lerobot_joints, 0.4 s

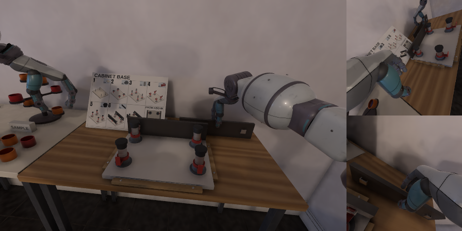R joints 124 24 -86 61 74 -58 24, 1025 -74 84, -1 1 -100, 95 30 -1, 40, tips 22 28 153, 34 88 154, 9 88 155. L joints 111 91 -57 119 95 -69 7, 608 455 215, 0 0 -100, -93 37 0, 52, tips 21 -22 153, 34 -94 155, 9 -94 155. Torso joints 290. Camera 282 -114 436, 85 32 -43, 38 -93 5
{"right_j1.pos": 124.4, "right_j2.pos": 23.6, "right_j3.pos": -85.8, "right_j4.pos": 61.0, "right_j5.pos": 73.9, "right_j6.pos": -58.3, "right_j7.pos": 23.7, "right_grip.pos": 33, "right_thumb_x.pos": 21.7, "right_thumb_y.pos": 27.6, "right_thumb_z.pos": 153.4, "right_index_x.pos": 34.1, "right_index_y.pos": 87.8, "right_index_z.pos": 154.4, "right_middle_x.pos": 9.4, "right_middle_y.pos": 87.9, "right_middle_z.pos": 154.6, "left_j1.pos": 110.6, "left_j2.pos": 91.3, "left_j3.pos": -56.5, "left_j4.pos": 118.6, "left_j5.pos": 95.1, "left_j6.pos": -69.2, "left_j7.pos": 7.0, "left_grip.pos": 44, "left_thumb_x.pos": 21.3, "left_thumb_y.pos": -21.6, "left_thumb_z.pos": 153.1, "left_index_x.pos": 33.9, "left_index_y.pos": -94.4, "left_index_z.pos": 154.8, "left_middle_x.pos": 9.0, "left_middle_y.pos": -93.9, "left_middle_z.pos": 154.8, "t1.pos": 289.8}

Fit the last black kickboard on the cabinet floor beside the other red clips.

{"right_j1.pos": 123.2, "right_j2.pos": 23.6, "right_j3.pos": -85.8, "right_j4.pos": 61.1, "right_j5.pos": 73.0, "right_j6.pos": -57.3, "right_j7.pos": 24.0, "right_grip.pos": 24, "right_thumb_x.pos": 21.7, "right_thumb_y.pos": 33.6, "right_thumb_z.pos": 153.4, "right_index_x.pos": 34.1, "right_index_y.pos": 82.4, "right_index_z.pos": 154.4, "right_middle_x.pos": 9.4, "right_middle_y.pos": 82.9, "right_middle_z.pos": 154.6, "left_j1.pos": 110.6, "left_j2.pos": 91.3, "left_j3.pos": -56.5, "left_j4.pos": 118.6, "left_j5.pos": 95.1, "left_j6.pos": -69.2, "left_j7.pos": 7.0, "left_grip.pos": 44, "left_thumb_x.pos": 21.6, "left_thumb_y.pos": -22.2, "left_thumb_z.pos": 153.9, "left_index_x.pos": 33.9, "left_index_y.pos": -94.4, "left_index_z.pos": 154.7, "left_middle_x.pos": 9.0, "left_middle_y.pos": -93.9, "left_middle_z.pos": 154.7, "t1.pos": 289.8}
